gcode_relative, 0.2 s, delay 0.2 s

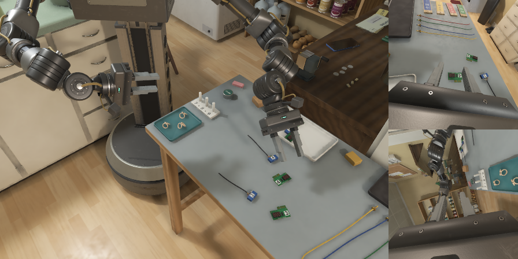R 479 191 1023, -48 84 -25, 12 -22 -97, 32. L 601 596 888, 73 35 -58, 43 -90 0, 44. Camera 1165 385 1572, -68 -8 -73, -10 99 -1

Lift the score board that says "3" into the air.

T1 G91 G1 X-0.1 Y0.1 Z0.0
T2 G91 G1 X39.8 Y-6.6 Z-13.3 A-0.1 B-0.5 C-2.4 S44.5
